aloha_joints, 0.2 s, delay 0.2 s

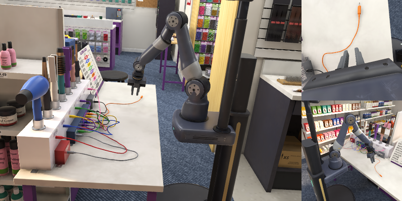R joints 29 31 106 -28 32 78, 405 -256 84, 10 -34 -94, -99 -10 -7, 22. Torso joints 523. Base. Camera 350 1421 661, -3 -94 -35, -100 0 7
[0.510, 0.533, 1.846, -0.490, 0.554, 1.367, 0.20, 0.523, 0.000, 0.000, 0.000]

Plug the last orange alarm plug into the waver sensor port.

[0.684, 0.642, 1.701, -0.482, 0.634, 1.345, 0.20, 0.523, 0.000, 0.000, 0.000]
